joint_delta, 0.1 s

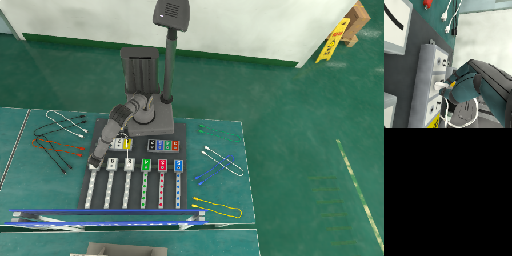R joints 25 47 -17 103 -14 78 101, 218 -216 57, -33 55 -76, -86 -51 1, 0, tips 13 34 103, 13 53 106, 6 37 53. Torso joints 584. Base. Camera 794 22 1366, -44 20 -88, 14 98 15

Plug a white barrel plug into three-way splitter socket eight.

R501499500499499498496500t500499500i500501500m500500500 B500500500
